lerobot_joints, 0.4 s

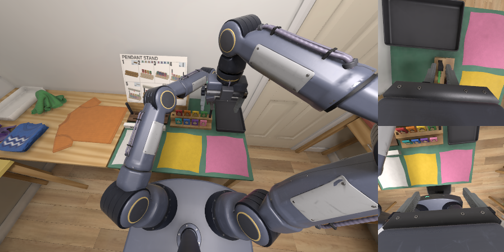R joints -30 14 9 86 -18 93 40, 370 -76 421, 0 0 -100, 0 -100 0, 110. L joints -20 71 14 40 -19 72 -59, 619 -91 173, 0 -26 -97, -100 0 0, 25. Torso joints 556. Base. Head 5 55. Camera 45 6 759, 57 5 -82, 9 -100 0
{"right_j1.pos": -30.4, "right_j2.pos": 13.7, "right_j3.pos": 8.7, "right_j4.pos": 86.3, "right_j5.pos": -17.5, "right_j6.pos": 93.0, "right_j7.pos": 40.2, "right_grip.pos": 100, "left_j1.pos": -19.7, "left_j2.pos": 71.4, "left_j3.pos": 13.6, "left_j4.pos": 40.1, "left_j5.pos": -18.5, "left_j6.pos": 72.1, "left_j7.pos": -59.2, "left_grip.pos": 23, "t1.pos": 555.7, "forward.pos": 0.0, "left.pos": 0.0, "turn_left.pos": 0.0, "pan.pos": 5.1, "tilt.pos": 55.0}

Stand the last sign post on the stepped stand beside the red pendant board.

{"right_j1.pos": -30.4, "right_j2.pos": 13.7, "right_j3.pos": 8.7, "right_j4.pos": 86.3, "right_j5.pos": -17.5, "right_j6.pos": 93.0, "right_j7.pos": 40.2, "right_grip.pos": 100, "left_j1.pos": -18.4, "left_j2.pos": 66.0, "left_j3.pos": 12.3, "left_j4.pos": 42.3, "left_j5.pos": -19.6, "left_j6.pos": 76.7, "left_j7.pos": -60.7, "left_grip.pos": 23, "t1.pos": 555.6, "forward.pos": -0.1, "left.pos": 0.0, "turn_left.pos": 0.0, "pan.pos": 5.1, "tilt.pos": 54.9}
